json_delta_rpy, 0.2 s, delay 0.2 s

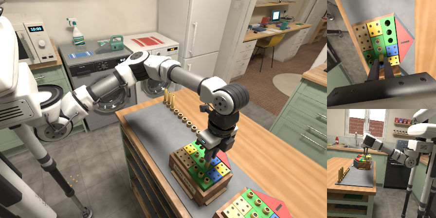R 628 -364 161, 0 -1 -100, 100 -1 0, 14. Base. Camera 316 -536 606, 45 63 -63, 83 -55 4

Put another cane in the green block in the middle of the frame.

{"arm": {"position": {"x": -0.1, "y": -0.1, "z": -9.0}, "grip": 0.07}}
